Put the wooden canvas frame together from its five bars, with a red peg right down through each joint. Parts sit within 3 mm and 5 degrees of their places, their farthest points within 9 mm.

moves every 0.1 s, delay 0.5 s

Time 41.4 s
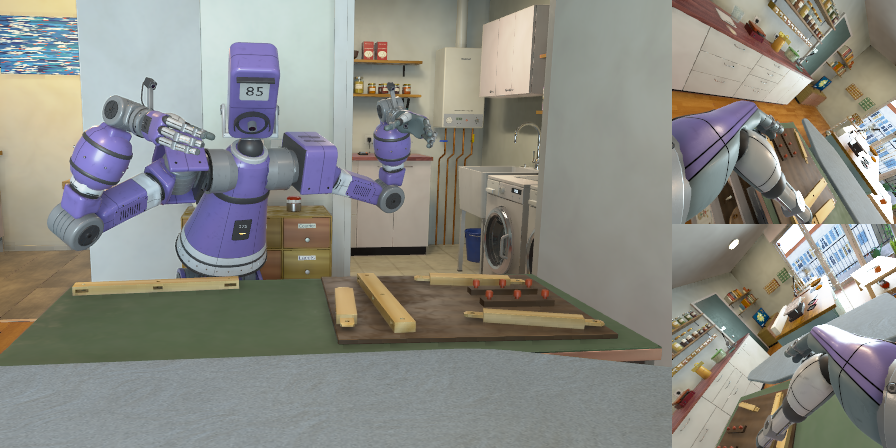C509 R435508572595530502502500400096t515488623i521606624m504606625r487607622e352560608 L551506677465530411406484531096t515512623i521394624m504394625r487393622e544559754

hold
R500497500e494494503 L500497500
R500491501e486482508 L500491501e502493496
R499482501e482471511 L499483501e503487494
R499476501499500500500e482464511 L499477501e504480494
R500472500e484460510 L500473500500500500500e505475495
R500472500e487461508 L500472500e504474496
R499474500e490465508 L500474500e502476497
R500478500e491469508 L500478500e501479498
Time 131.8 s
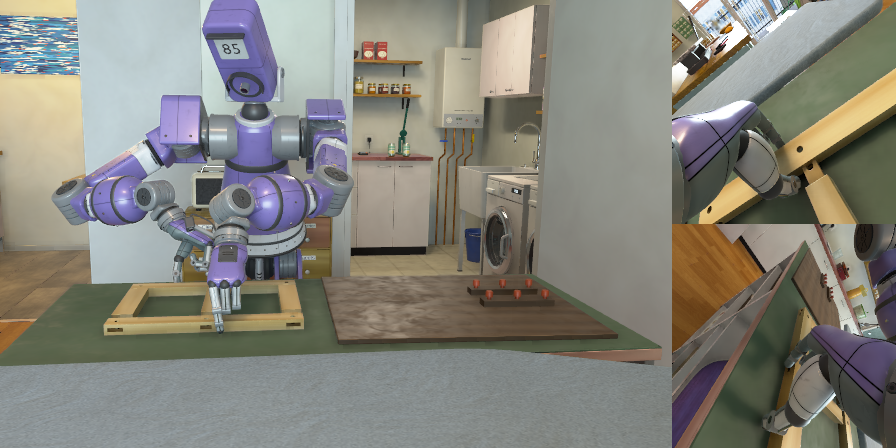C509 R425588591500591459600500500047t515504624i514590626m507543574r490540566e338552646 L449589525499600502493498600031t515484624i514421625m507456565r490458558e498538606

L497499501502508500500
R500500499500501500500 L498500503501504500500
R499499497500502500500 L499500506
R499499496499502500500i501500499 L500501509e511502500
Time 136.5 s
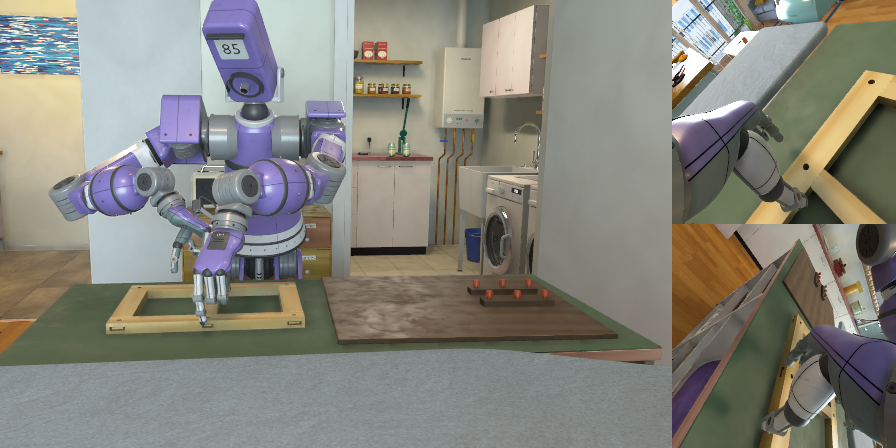C509 R424581592498591458600501497050t515502624i515591626m507543574r490540566e337549645 L447582522503600509523490597051t515499625i515409625m507457574r490460566e493531604

Rt499571456i507521485m500596493r493598516
Rt484545470i504509492r496573487
Rt483520488i502506494
Rt490507497i501505494m500505495r500510491
Rr500507493 L500499500t500499500i500503500
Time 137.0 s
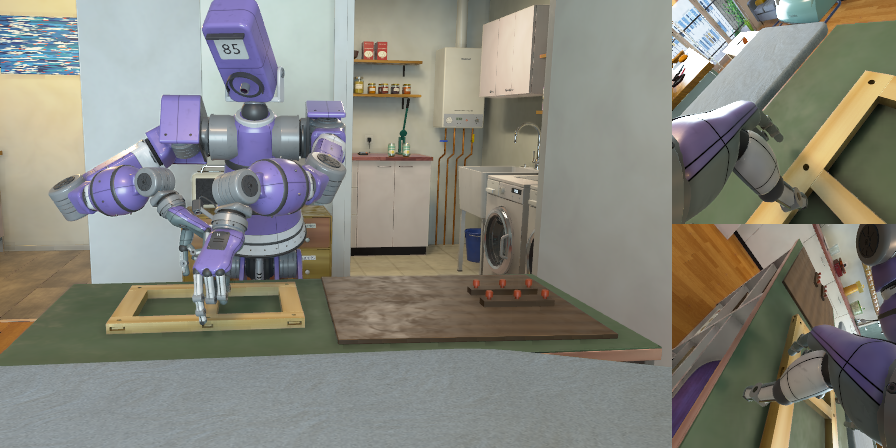C509 R424581592498591458600500497041t559531620i519618617m504557609r490541589e337549645 L447582522503600509523490597051t515499625i515409625m507457574r490460566e493531604

R497496499500501499500 L502494501500499499500t500493500i500509500
R492490496500504497500t498501500 L506488503499499497500t500490500i500513500
R485483492500508495500t501500500 L518484508499499494500t500490500i500512500
R479480488500511494500 L531485514498499492500t500491500i500512500e537498501
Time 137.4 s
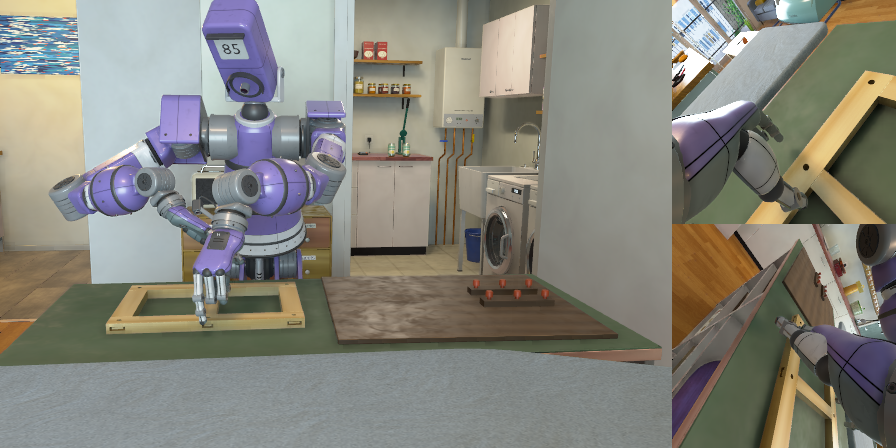C509 R424581592498591458600500497030t560602575i526641600m504652603r483639604e337549645 L447582522503600509523490597051t515499625i515409625m507457574r490460566e493531604

R477487478500513493500 L542491518498498492500t500491500i500505500e547501505
R478498468500514492500t499500500 L547499521499498492500t500491500i500505500e548504509
R476504459500515491500 L551502523499498491500t500500499i500504499e549504512
R476506457500516491500 L551501522499499491500t501486497i502519496m500500498r500500498
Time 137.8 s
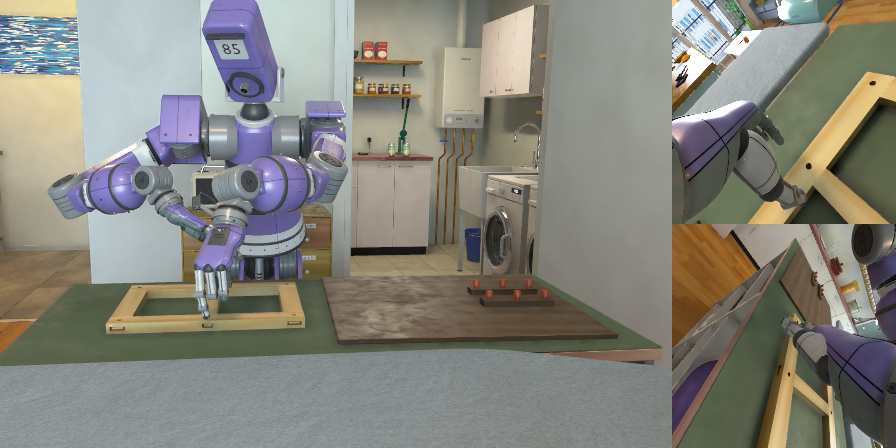C509 R422579591499591459600498494029t556604574i527643597m504653602r483645598e336548646 L448579523505600508522491597041t515493625i515417625m507457574r490460566e495530604

R477506456500516491500 L552501522499499492500t500497500i500501500m499500500r500500501
R477506456499515492500 L551500522499498492500t501487498i501509498m500500499r500500499
R477507456499516492500 L552501522499498491500t500503501i499491502m500500501r500500501
R477507457500516491500 L550501522499498491500e537496523
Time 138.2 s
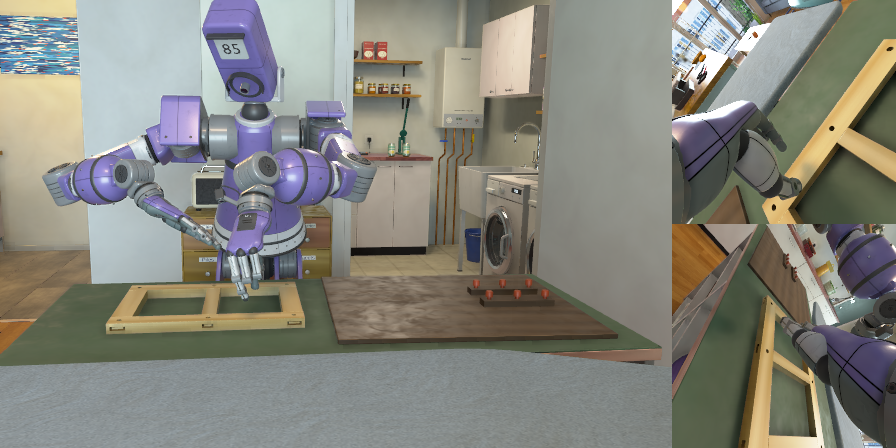C509 R412574580502591459595486473029t556604574i527643597m504653602r483645598e331541650 L467575531518598505518491598023t515481625i515428625m507457574r490460566e519531607

R477507457500515491500 L550501521499498491500t499506501e535494525
R478506458499515492500 L550501521499499492500e533495527
R478507458499516492500 L550501522499499492500e532495529
R478507457500516492500 L551501522498498491500e530495530
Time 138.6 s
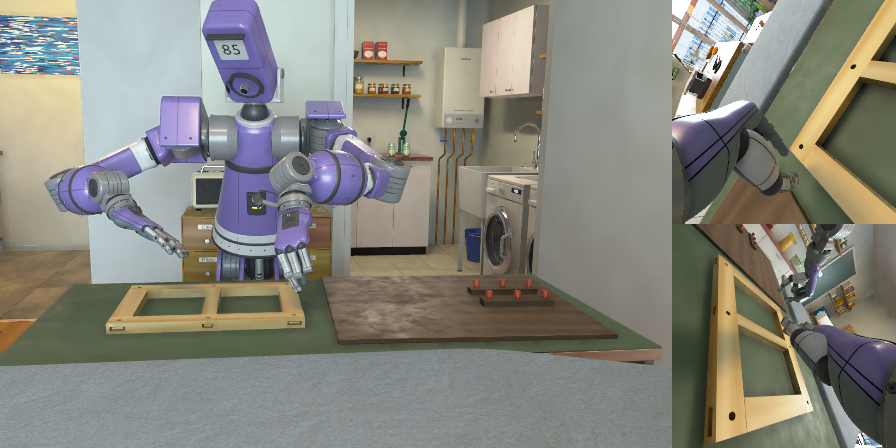C509 R401577560504591458584474452029t555604574i527643597m504653602r483645598e334547648 L490575541530595503515492599009t516472623i516438624m506457573r490460565e537532616

R478506457500516492500 L550500521498498491500e527494531
R478506456499516492500 L550501521499498492500e525493533
R478506456499515492500 L550501521499498492500e523493534
R478507456499515492500 L551501522498498491500e521490534
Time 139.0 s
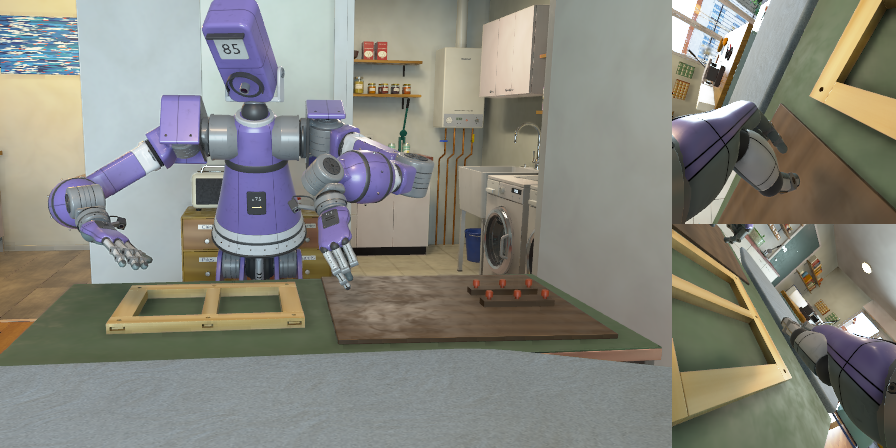C509 R393579544507590458569465436029t555604574i527643597m504653602r483645598e339551644 L510575549541591501512493599019t515477624i515430625m506457574r490460566e548530625

R480506460499514492500 L549501522498498492500
R482505464500512493500 L550501521498499492500
R487504474500509496500 L549502521498499491500
R493502484499506498500 L546502520498498491500
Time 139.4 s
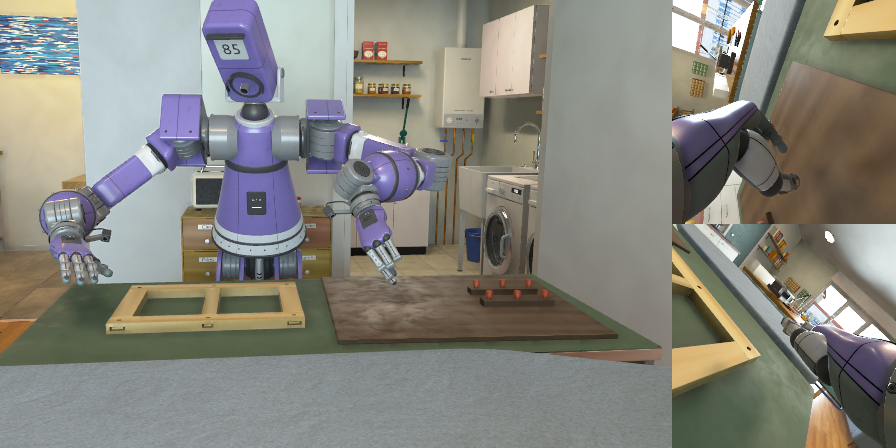C509 R383582525508590456546458422029t555604574i527643597m504653602r483645598e348556635 L532575559552585500509495599019t515477624i515430625m506457574r490460566e561528639

R497501492 L539505517498498492500
L532508514498498492500
L522509510499498493500
L514508506499499494500
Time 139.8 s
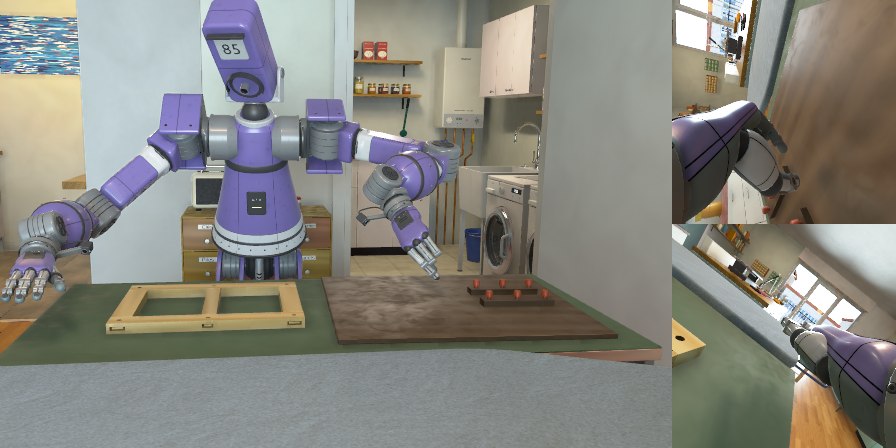C509 R373585506511588455522453414029t555604574i527643597m504653602r483645598e360555621 L558575570564577498506497600019t515477624i515430625m506457574r490460566e570523658

L505505503499500496500
L501502501
hold
hold
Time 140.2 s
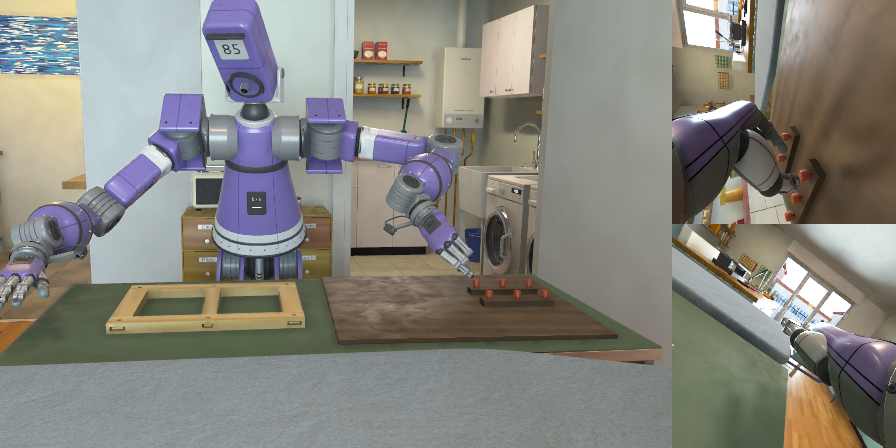C509 R372585503510588453518452414029t555604574i527643597m504653602r483645598e361554619 L574577577573568498503499600019t515477624i515430625m506457574r490460566e572521666

L500504500t500497500i500503500
L500508500t500495500i500505500
L500509500t500495500i500505500
L500508500t500495500i500505500
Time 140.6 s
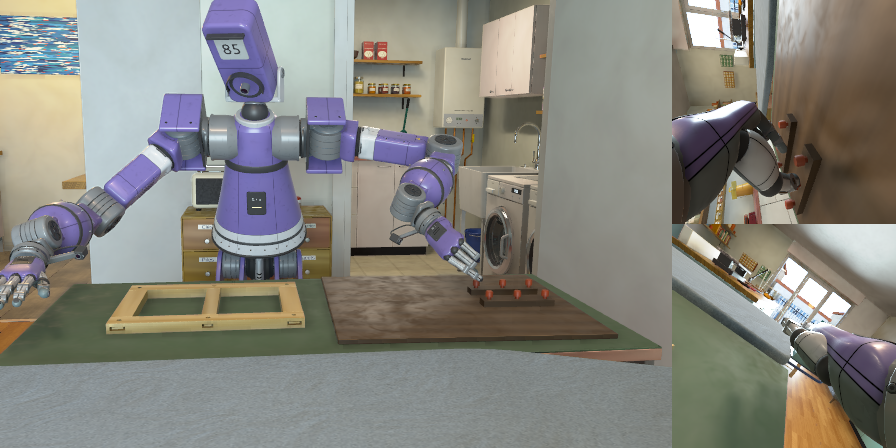C509 R372585503510588453518452414029t555604574i527643597m504653602r483645598e361554619 L577579578576565498502500600019t515477624i515430625m506457574r490460566e572521667

L500505500t500496500i500505500
Lt500496500i500505500
Lt499496500i500506500
Lt500496500i501506500
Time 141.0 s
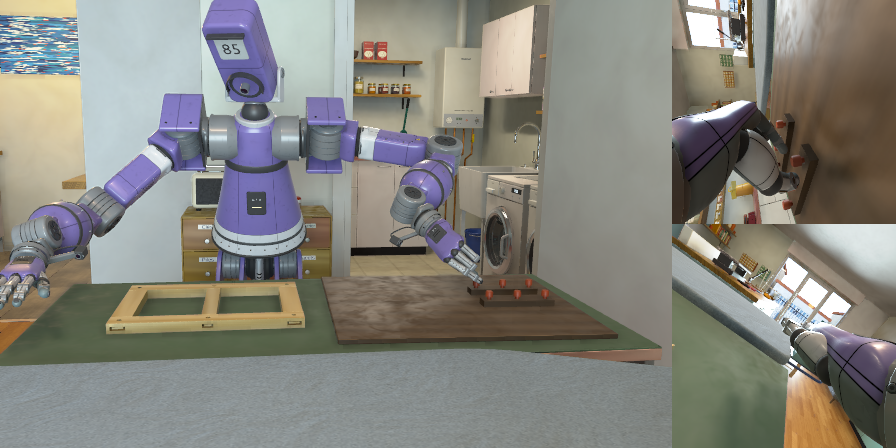C509 R372585503510588453518452414029t555604574i527643597m504653602r483645598e361554619 L577581578576565498502500600014t515474624i515433626m506457574r490460566e572522666

Lt500496500i501506500
Lt501497499i501504499
Lt501496499i501505498m500500497r500500498
L500500500i500504498r500500497
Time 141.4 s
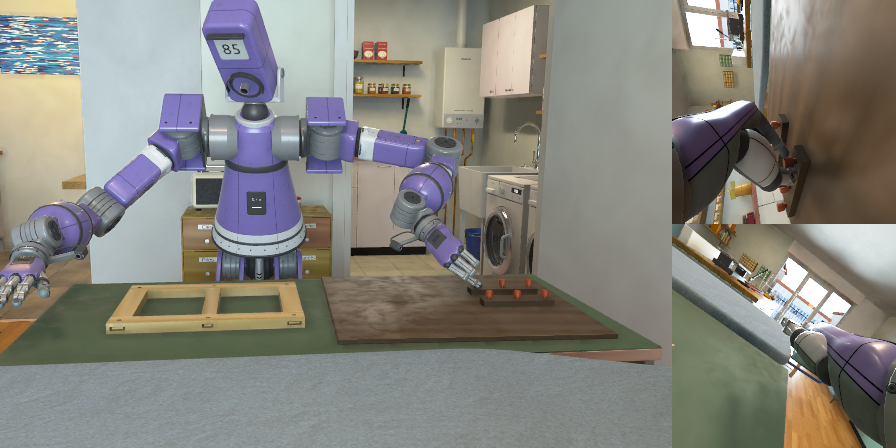C509 R372585503510588453518452414029t555604574i527643597m504653602r483645598e361554619 L577583578576565498502500600007t515469624i516438626m506457574r490460566e572523666

L500496500m500500497
L500490499m500500497r500499497
L497485498500502500500
L490483496500504500500
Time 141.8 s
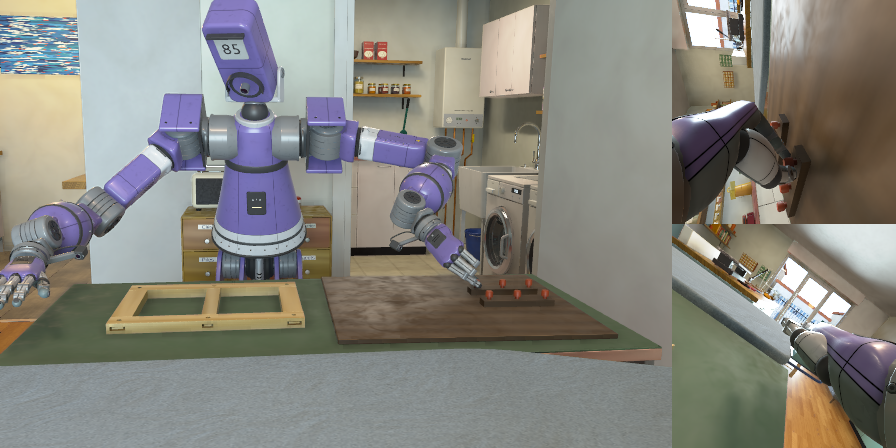C509 R372585503510588453518452414029t555604574i527643597m504653602r483645598e361554619 L577583578576565498502500600004t515468625i516442626m506457574r490460566e572523666

L475488492500507500500
L461494488500509500500
L453498486500510500500e494508479
L449500485500511500500e492508475
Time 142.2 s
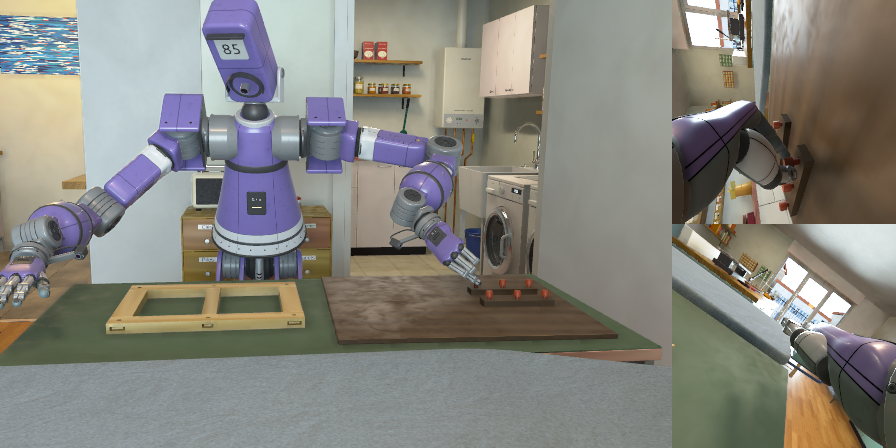C509 R372585503510588453518452414029t555604574i527643597m504653602r483645598e361554619 L576580578576565498503500600004t515468625i516442626m506457570r490459562e572522667

L449500484500511500500
L450501485500511500500
L450500485500511500500
L450500485500511500500
